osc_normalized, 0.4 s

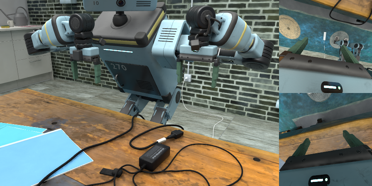R 432 30 886, 0 0 -100, 0 100 0, 110. L 323 440 907, 0 0 -100, 0 -100 0, 110. Camera 1104 726 1138, -79 -52 -32, -55 84 -1

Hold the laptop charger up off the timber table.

[0.000, 0.000, 0.000, 0.000, 0.000, 0.000, -1.00, 0.162, 0.028, -0.025, -0.014, -0.167, -0.090, -0.15]
